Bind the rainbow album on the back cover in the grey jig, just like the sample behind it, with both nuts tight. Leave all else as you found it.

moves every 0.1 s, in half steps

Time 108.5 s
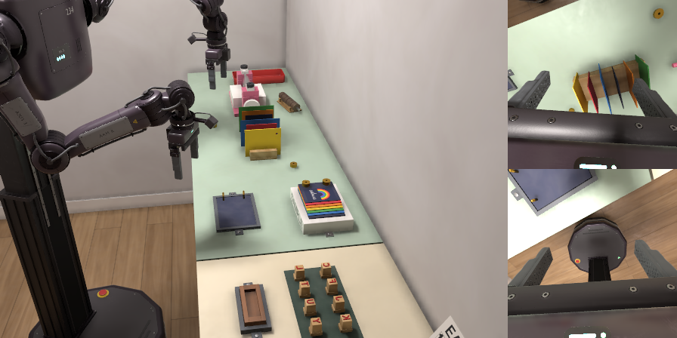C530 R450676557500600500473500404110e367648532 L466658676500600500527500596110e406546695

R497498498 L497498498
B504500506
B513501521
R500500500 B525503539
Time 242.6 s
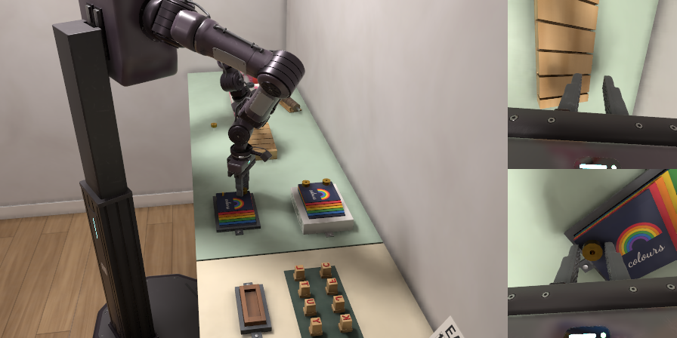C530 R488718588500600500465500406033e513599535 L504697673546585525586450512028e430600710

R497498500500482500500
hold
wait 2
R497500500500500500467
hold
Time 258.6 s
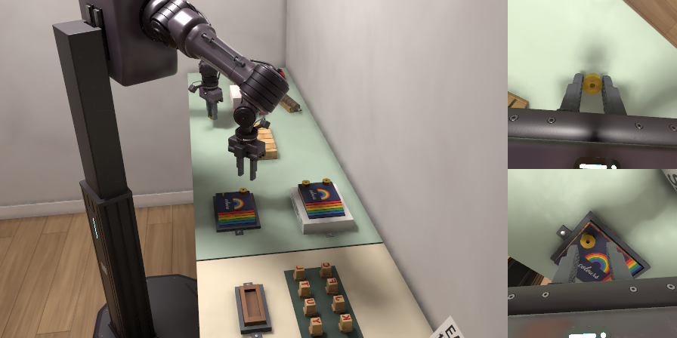C530 R491704588498600499581501442036e503603522 L454715726502600501440500580025e385609725

L452414517510480483500
L455434516509482484500
L467458510507488488500
L485480506
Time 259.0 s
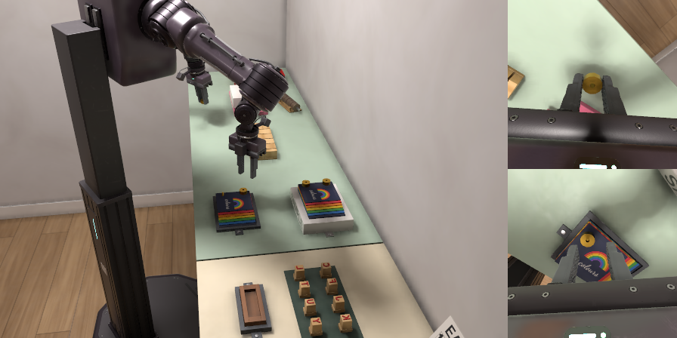C530 R492702589498600498581501442036e504603522 L444698730513599509430502572025e368599727

L497494500
hold
hold
hold
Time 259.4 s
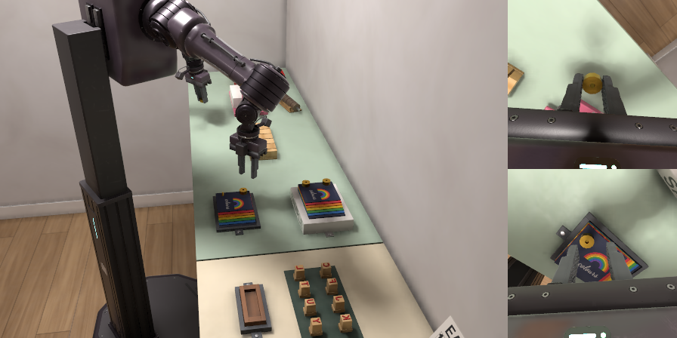C530 R492702589498600498581501442036e504603522 L445698730513599509430502572025e367598727

B499498495
B496495486
B493491476
R500500493 B490488467
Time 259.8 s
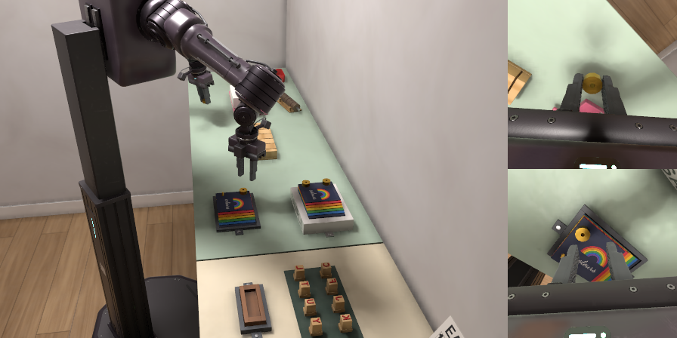C530 R491702583498600498579500439036e500603515 L449698726514599509433503574025e372598726

B488484459
B486481450
B484479443
B481478436
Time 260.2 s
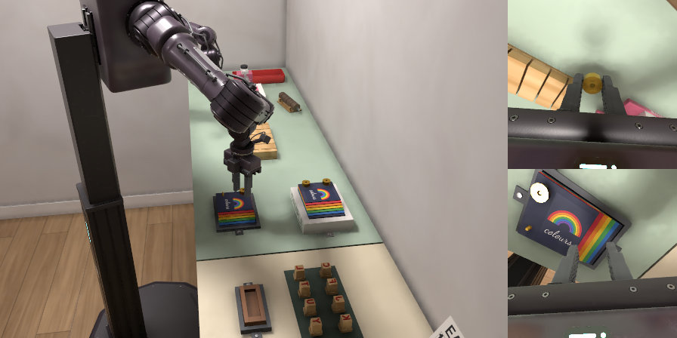C530 R487702560497600498569501428036e486603492 L467698707515599507445502583025e390598719

B479476431
B478474427
B477472423
B477472421
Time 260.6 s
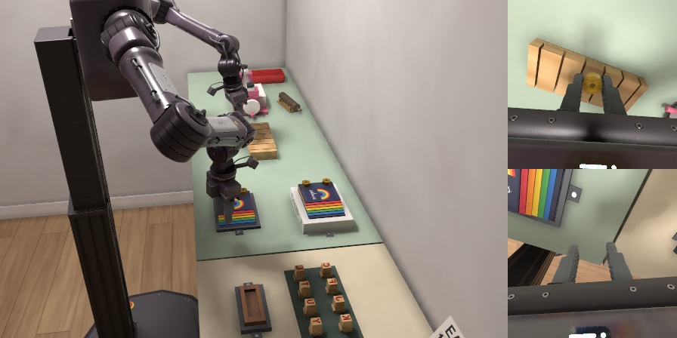C530 R474702527497600499551501414036e458603461 L487698676516599503465502593025e415598704

B477472421
B476472421
B477472422
B478473425
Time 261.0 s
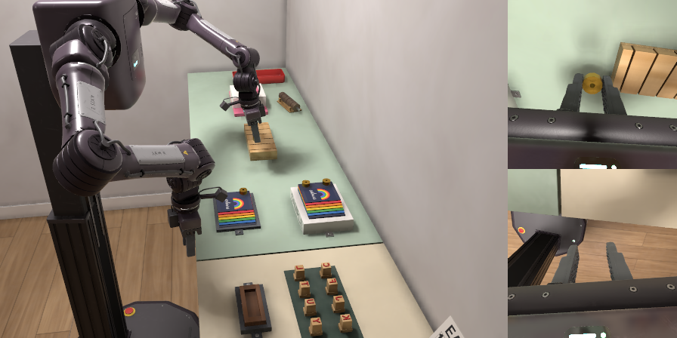C530 R453702495497600500529501404036e421603435 L501698636516599500488502599025e438598681

B479475429
B480477434
B482479440
B485481447
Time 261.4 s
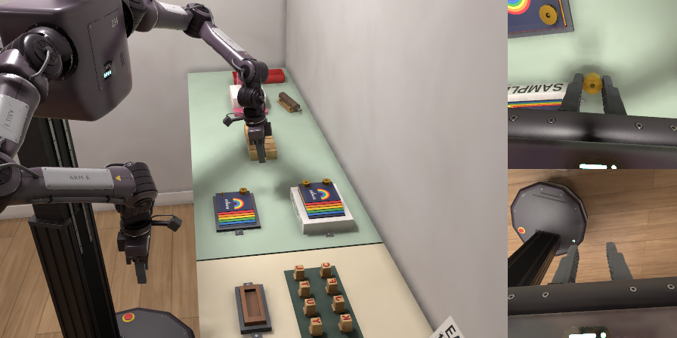C530 R428702473497600501509501400036e385603421 L504697601516599497509502600025e452598659

B487483455
B490486463
B492490472
B495494481
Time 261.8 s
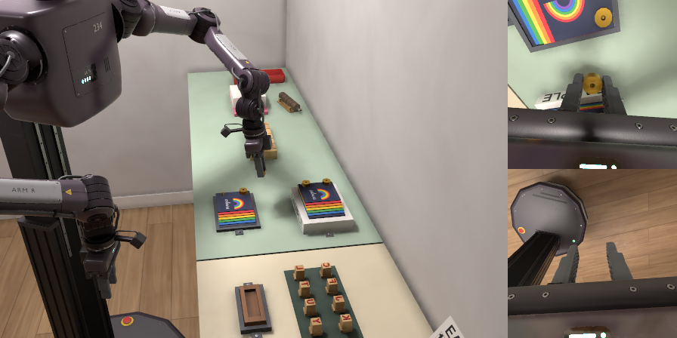C530 R412702463497600501497501400036e364603417 L503697581515599495520502598025e458598644

L501500506 B498497491
hold
hold
hold
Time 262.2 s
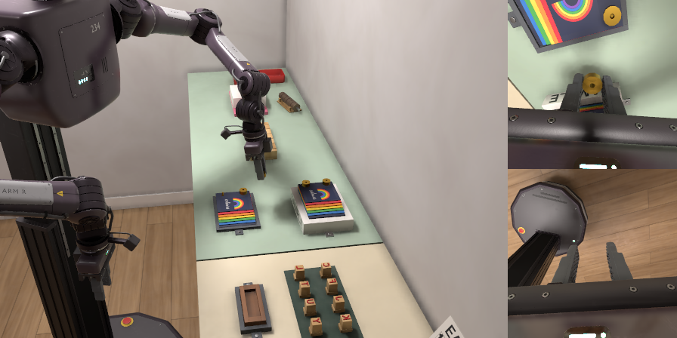C530 R411702462497600501495501400036e361603416 L504698579515599494522502598025e459598643

hold
hold
L476504505500488503500
L453514512500474507500
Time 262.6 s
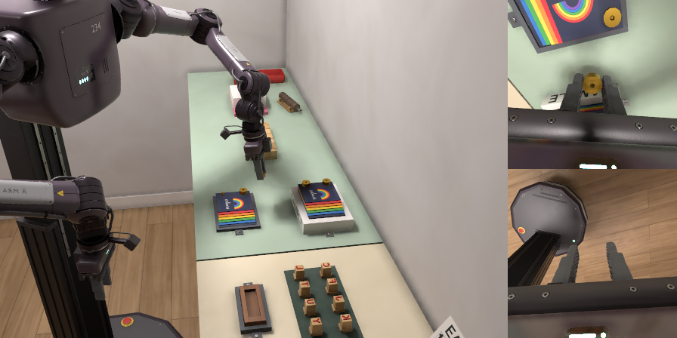C530 R411702462497600501495501400036e361603416 L502698580514599495518502598025e458598643

L423524522500458513500
L400534530500444517500
L401540528501444518500
L416542522502454514500
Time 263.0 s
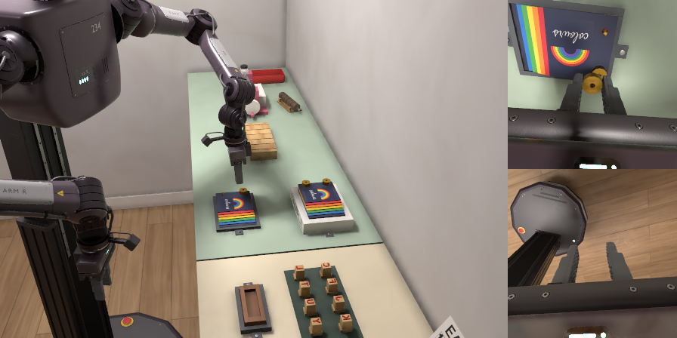C530 R411702462497600501495501400036e361603416 L483705585504600499481502598025e454600646

L449536514501472508500
L478526506502488504500
L494512501
hold
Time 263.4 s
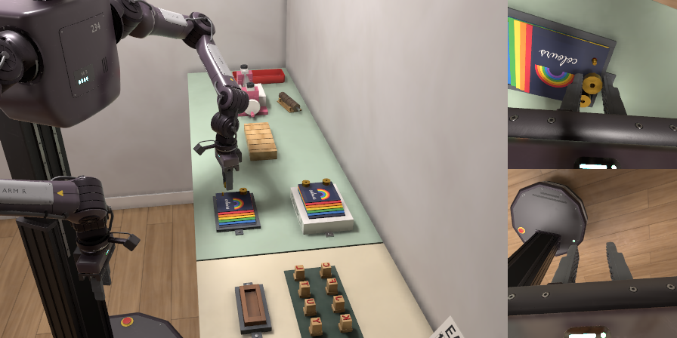C530 R411702462497600501495501400036e361603416 L476711587500600500468500595025e453602646

hold
hold
L488500499
L482502497
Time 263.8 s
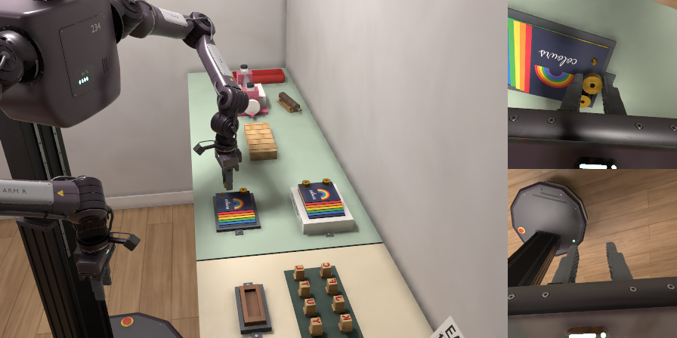C530 R411702462497600501495501400036e361603416 L475711587500600500468500595025e453602646

L478506496
L476508495
L484508495
L493506500
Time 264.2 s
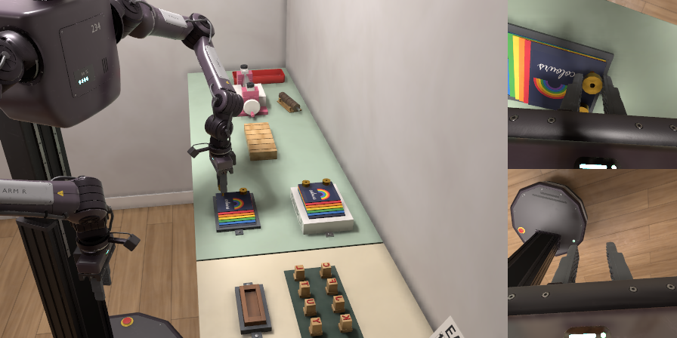C530 R411702462497600501495501400036e361603416 L471713586500600500468500595025e452604646

L497504500
hold
hold
hold
L499500502
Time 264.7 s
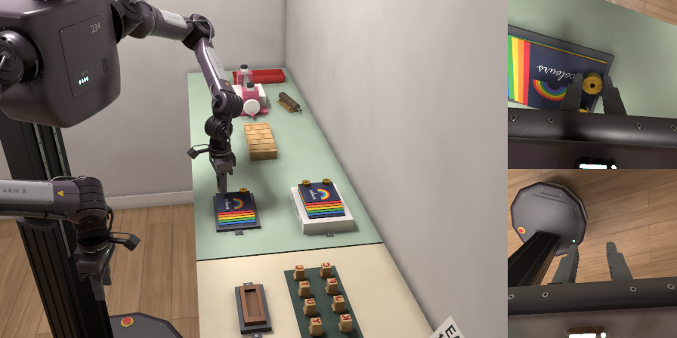C530 R411702462497600501495501400036e361603416 L471714586500600500468500595025e452604646

L500504503
L499506502
L497506500
L500506500498514499500
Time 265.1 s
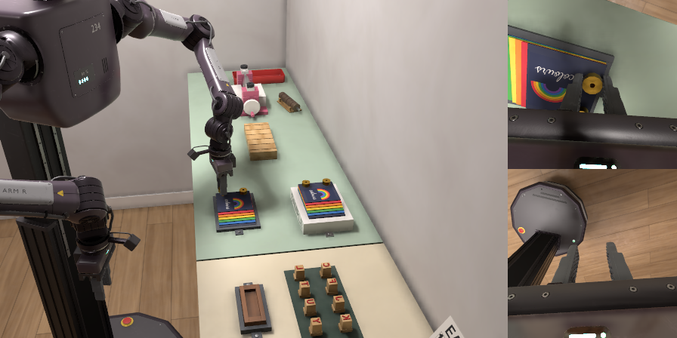C530 R411702462497600501495501400036e361603416 L471715586500600500470500595025e452604646

L500508500498530499500e509496494
L497508500500536500500
L497506500500534500500
L497504500500520500500
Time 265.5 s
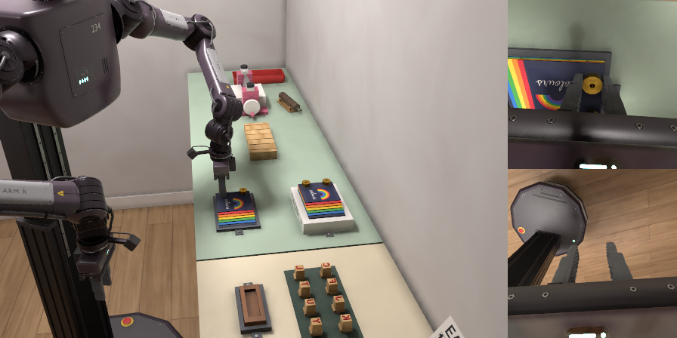C530 R411702462497600501495501400036e361603416 L472717586500600499494501600025e453604645

hold
hold
hold
hold
L497498500500550500500
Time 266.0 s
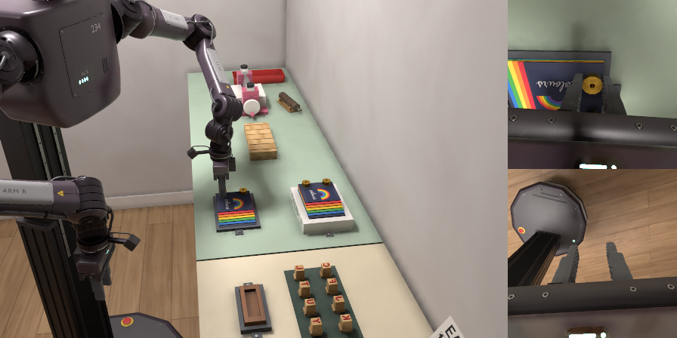C530 R411702462497600501495501400036e361603416 L472717586500600499499501600025e453604645

L497500500501598498500
L497500500501616498500
L497498500500616500500
L497498500501616498500e514492491
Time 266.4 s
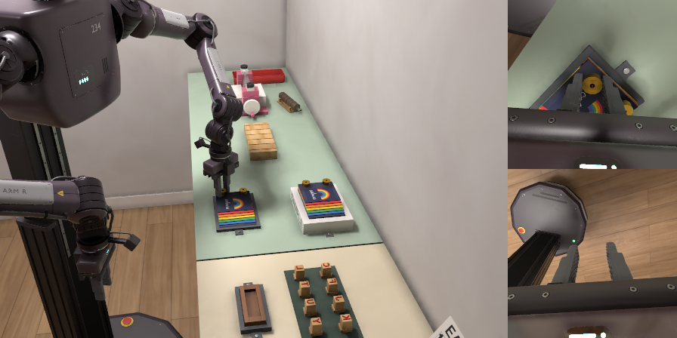C530 R411702462497600501495501400036e361603416 L472717586500600499576500565024e455603645

L497500500501616498500
L497500500500616500500
L497498500501616498500
L497498500501618498500
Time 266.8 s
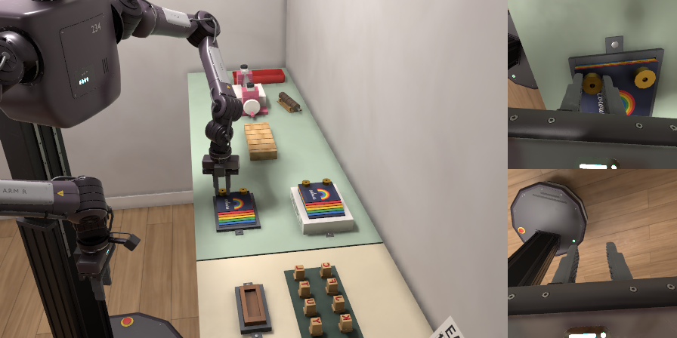C530 R411702462497600501495501400036e361603416 L472717586500600500599500483024e457601644

L497500500500616500500e514488491
L497500500500616500500
L497498500500616500500
L497498500500616500500
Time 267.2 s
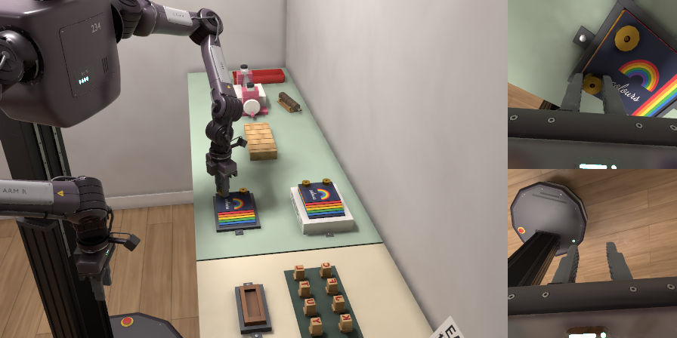C530 R411702462497600501495501400036e361603416 L472717586500600500550500413024e459599642

L497498500498616499500
L497498500498616499500e513486492
L497498500500616500500
L497498500500618500500
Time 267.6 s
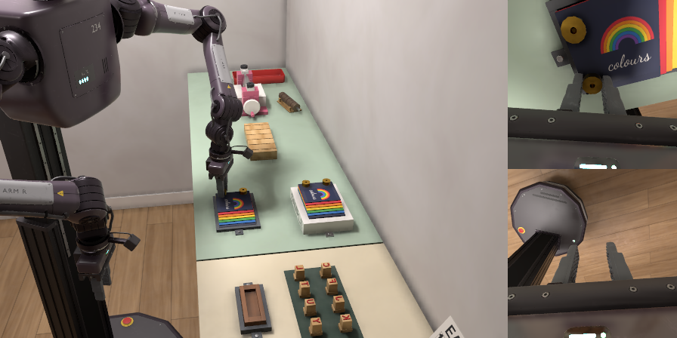C530 R411702462497600501495501400036e361603416 L472717586500600500464500407024e462596640

L497498500500616500500
L497498500500616500500
L496498502500616500500e513488490
L496498502500616500500
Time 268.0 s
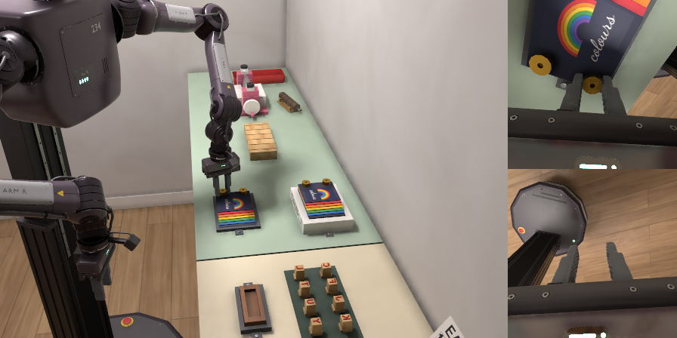C530 R411702462497600501495501400036e361603416 L472717586500600500405500468024e464594639

L496498502500616500500
L497498500500616500500e508494493
L497498500500616500500
L497498500500612500500
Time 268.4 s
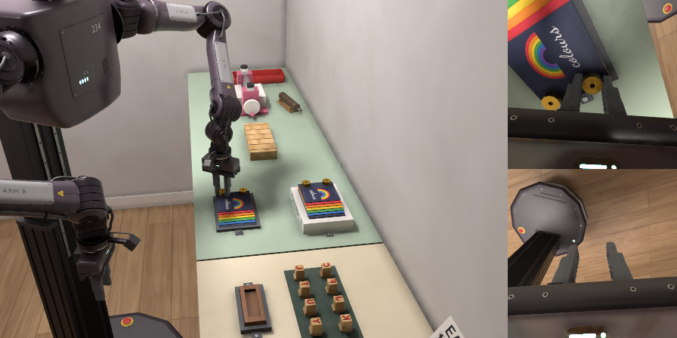C530 R411702462497600501495501400036e361603416 L472717586501600500415500552024e466592637

L497498500500606500500e524478475
L497498500500570500500
L499498502500528500500
hold
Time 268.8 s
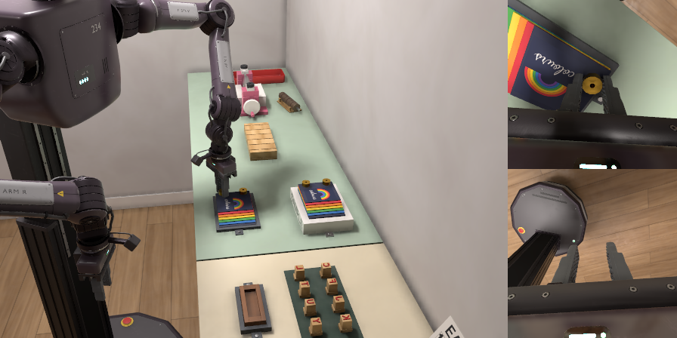C530 R411702462497600501495501400036e361603416 L472717586500600500444500583024e469589634

hold
L499498502500500500510
L499498502500500500509
hold
hold
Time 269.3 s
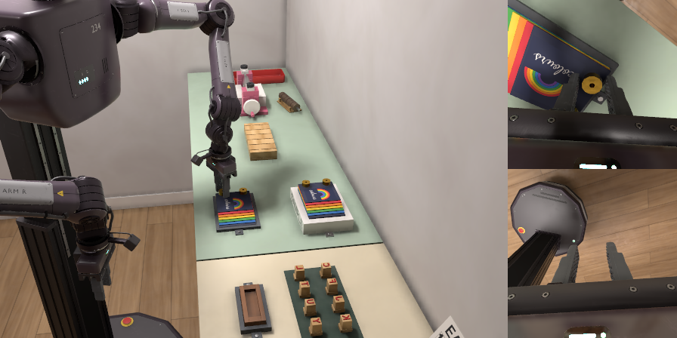C530 R411702462497600501495501400036e361603416 L472717586500600500444500583034e469589634

L497500500500496500500
L497500500500462500500
L497500500500418500500e485520514
L499498502500396500500
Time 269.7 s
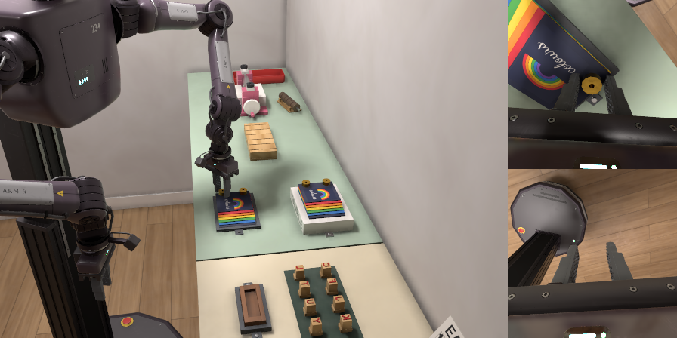C530 R411702462497600501495501400036e361603416 L471717586500600500421500562033e467591636

L499498502500392500500
L500498500500390500500
L497500500500390500500
L497500500500390500500
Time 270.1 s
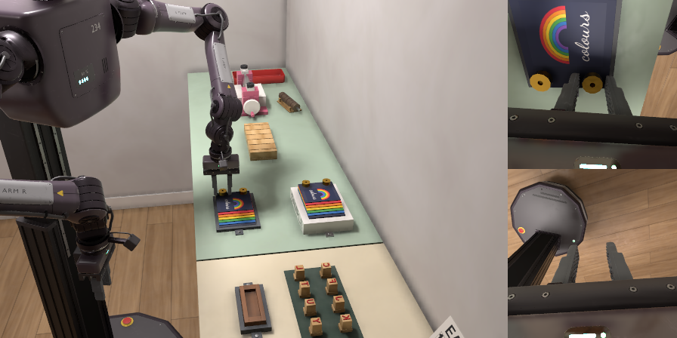C530 R411702462497600501495501400036e361603416 L471717586500600500401500484033e464595639

L498498499498390499500
L499498502500390500500
L497500500500392500500e496508502
L498500499500392500500
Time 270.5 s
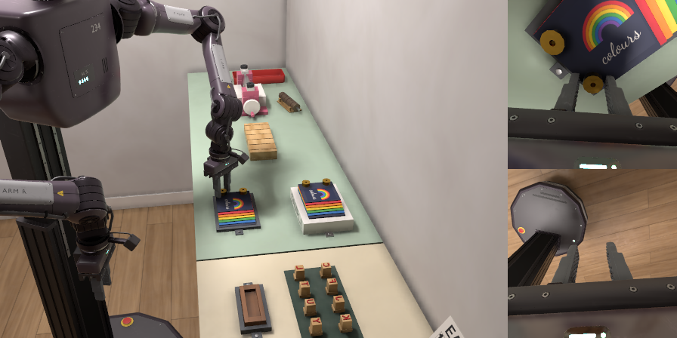C530 R411702462497600501495501400036e361603416 L471717586500600500446500416033e461597641

L498498499500390500500
L497498500500390500500
L497498500500390500500
L499500502500390500500
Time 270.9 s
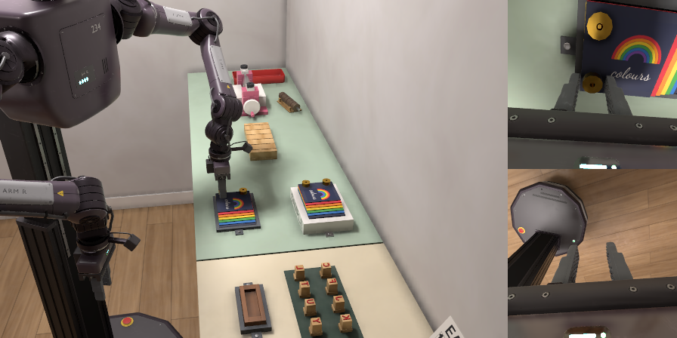C530 R411702462497600501495501400036e361603416 L471717586500600500526500403033e459599643

L499500502500390500500e497504500
L497498500500390500500
L498498499500390500500
L497500500500390500500
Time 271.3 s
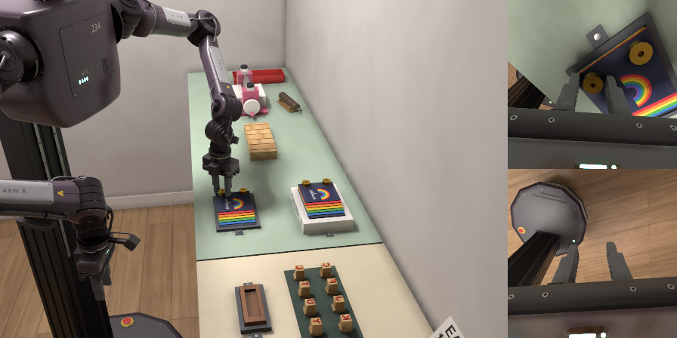C530 R411702462497600501495501400036e361603416 L471717586500600500589500454033e457601643

L500500500500390500500
L499498502500390500500
L499498502500392500500
L497500500500390500500e498506499
